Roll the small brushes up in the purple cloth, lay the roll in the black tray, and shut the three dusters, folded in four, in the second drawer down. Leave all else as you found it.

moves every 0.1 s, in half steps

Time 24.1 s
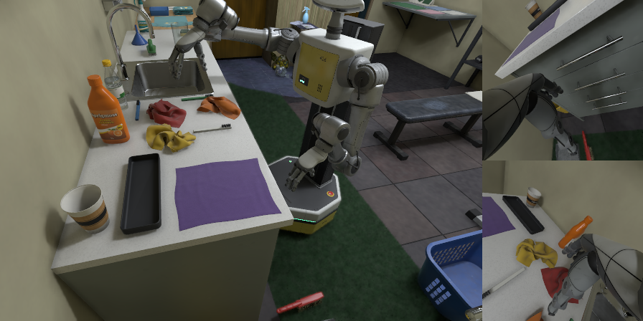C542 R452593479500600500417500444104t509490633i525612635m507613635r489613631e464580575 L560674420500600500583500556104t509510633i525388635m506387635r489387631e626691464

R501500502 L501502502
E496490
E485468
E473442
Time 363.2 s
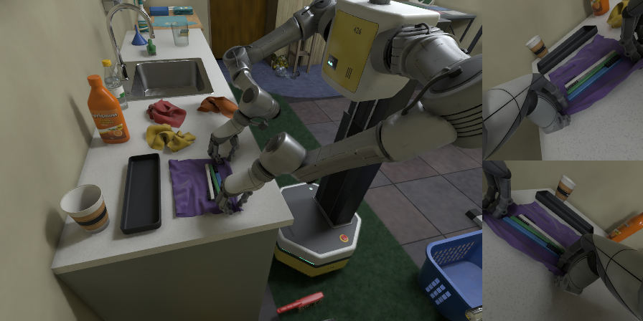C542 R486644412500600496405498470011t517539632i524565634m506568634r488566632e496595510 L496644363498600503599502517010t517460632i524435634m506432634r489433631e580540327

Rt500509498 Lt500492498
Rt499504499r500498500 L504504503t499496499i500503499m500502500r500502500
R504506503t499504499i500497499m500499500 Lt499497499i500504499r500503500
Rt499504499i500496499m500498501r500498500 Lt499496499m500502500
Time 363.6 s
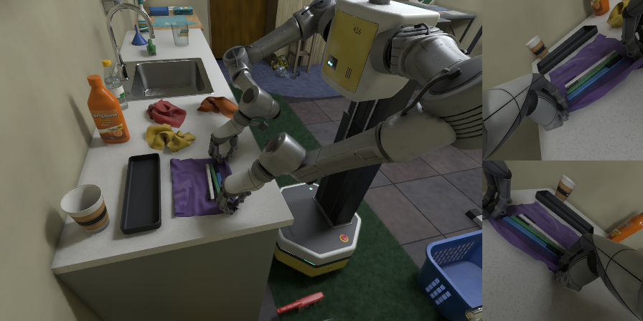C542 R486644412499600496405498470001t518546630i524562633m506565633r488563632e496595510 L496644363497600503599502517001t518453630i524438633m506435633r489436631e580540327

Rt499504499 L502506502t499496499r500502500
R502508502t499504499i499495499r500499500 Lt499495499i500504499
Rt499505499m500498500r500498500 Lt499495498m500502500r500501500
Rt499504499 L502508500t499495498i499504499r500502500
Rt499502500i500496500m500500501r500498500 Lt499497499m500501501
R501508504500500500500t500505498i500494498m500499500 Lt499495498i499505499m500501500
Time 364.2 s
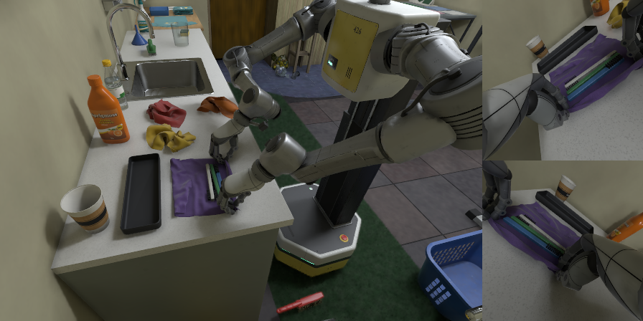C542 R486644412499600496405498470000t518546631i524561634m506562633r488560632e497595510 L496644363497600503599502517000t518454631i524439634m506437633r489439631e580541327

Rt500507497m500498500r500499500 Lt500494498m500502500
Rt500508497i499493498r500499500 Lt500493498
Rt500508497m500498500 Lt500493498
R504508503t500508498 Lt500493497i500505498r500501500
Rt500508498m500498500r500499500 L502508500t500492497i500506498m500502500
Rt500509497 Lt500492497
Rt500509496i499492497m500497499r500498500 Lt500492497
R502508502t500509496 L504506503t500492497r500501500
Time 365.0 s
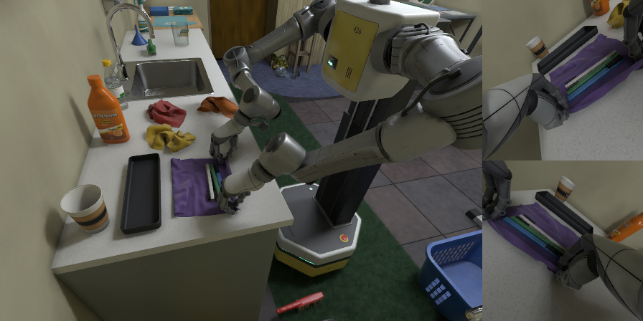C542 R486643412499600496405498470000t518546632i524560635m506561634r488557632e497595510 L496644363497600503599502517000t518454631i525439634m506438633r489440631e580541327

Rt500509496 Lt500492497m500502500
Rt500509497 Lt500492497
R506506503t500509497 L506506501t500492497
R507504503t500509497 L510502502t500492497
R511500506t500509497 L515498505500500498500t500492497
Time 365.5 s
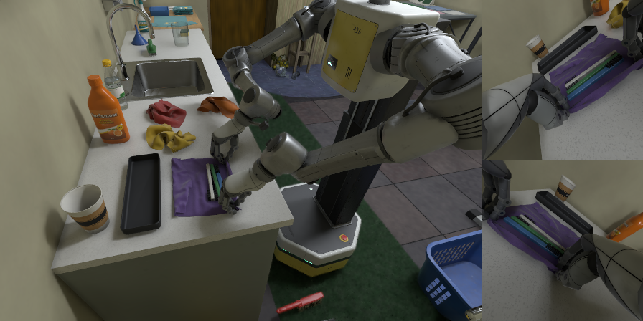C542 R487643412499600496405498470000t518546632i525561635m506561634r488557632e497596510 L497643363497600503599502517000t518453631i525439634m507439634r489441631e581540326

R517496507500498498500t500509496 L519494506t500492497
R521494508t500509496 L523492508500498498500t500492497i499507498
R523494508t500509496 L524494511t500492497m500502499
R523496508t500509497 L526496511t500492497r500501500
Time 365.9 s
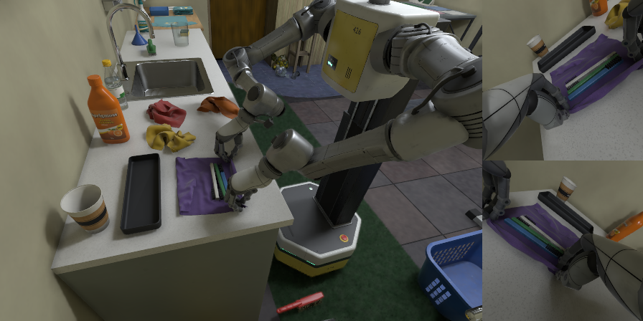C542 R491642414500600496405499469000t518546632i525560635m506561634r488557632e497596511 L501642364498600503598501518000t518453631i525440634m507439634r489441631e584539326

R523498508t500509497 L527498509t500491497
R523500508t500509497 L527500509t500491497
R523502508t500509496 L527502509t500491497
R525502507t500509496 L527502509t500492497m500503500
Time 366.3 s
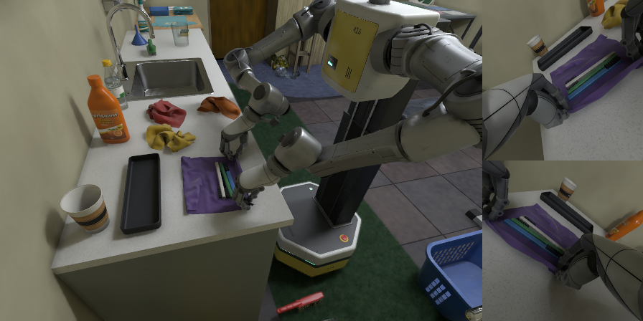C542 R495642415500600496405499469000t518546632i525561635m506561634r488557632e497598511 L506642366498600503598501518000t518453632i525440635m507439634r489442631e587539325

R525502509t500509497e501498496 L527502509t500492497
R521502508t500509497e498496498 L525500509t500491496i498508497r500501500
R515502507t500509497 L519500508t500491497
R511502504t500509496 L513502507t500491497
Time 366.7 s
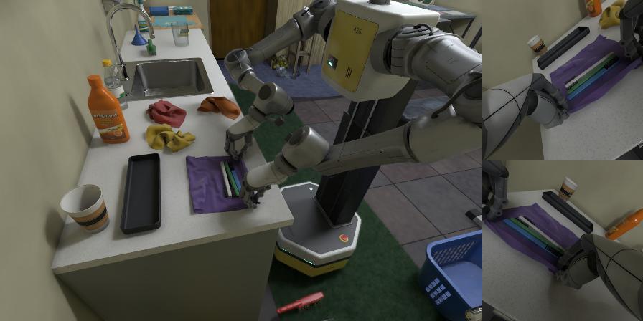C542 R499642416500600496405499469000t518546632i525561635m506561634r488557632e498598511 L511642367498600503598501518000t518453632i525440635m507440635r489443631e590539324

Rt500509496 Lt500491497
Rt500509496 Lt500491496i499509497m499503498r500501500
Rt500509497 Lt500491496
Rt500509497 Lt500491496
Rt500509497 Lt500490496
R500498502t500509496 L502500502t500490496
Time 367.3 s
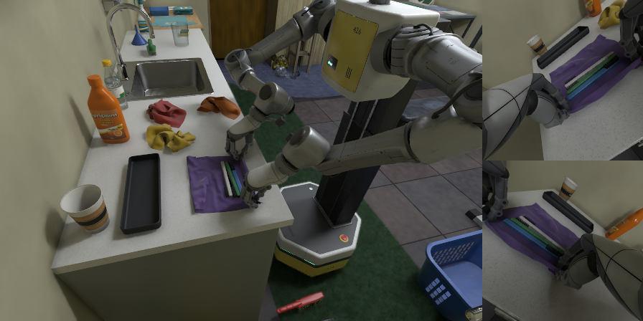C542 R499642416500600496405499469000t518546632i525561635m506561634r488557632e498598511 L511642367499600503598501518000t518453632i525440635m506441634r489444631e591540324

R498494502t500509496 L500496502t500490496
R496490501t500509496 L498492502498502500500t500490496
R494488501t500509497 L496488501t500490496e495482503
R492486500t500509497 L494486501t500490496e495480503
